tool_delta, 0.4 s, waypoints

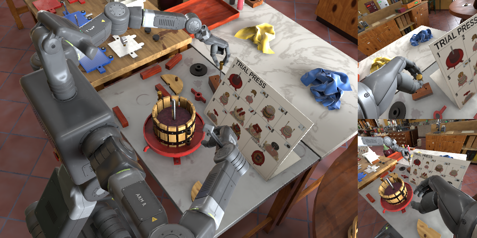R 89 884 634, -52 74 43, 64 0 77, 20, tips 15 29 125, 21 64 126, 4 64 125, -12 65 121, -27 67 109. L 178 997 1123, 13 94 -32, -95 3 -30, 10, tips 15 -34 124, 24 -61 125, 6 -57 125, -10 -41 57, -21 -40 52. Base. Camera 1185, 0 78 63, 100 0 0

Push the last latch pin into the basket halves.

R500500500500500500501t500500500l500500500 L502500494500500500490t501489497i498507498m500505498r499499499l500499499 B500500500
